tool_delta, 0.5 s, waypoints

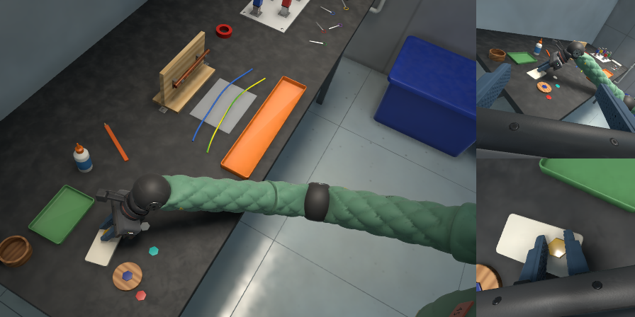R -232 1029 455, -59 79 -16, -26 0 97, 22. L -137 793 4, -20 7 98, 96 -19 21, 110. Camera 1054, 9 82 57, 99 -11 0

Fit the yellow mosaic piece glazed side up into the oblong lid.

R501501498500500500497 L500500500500500500500
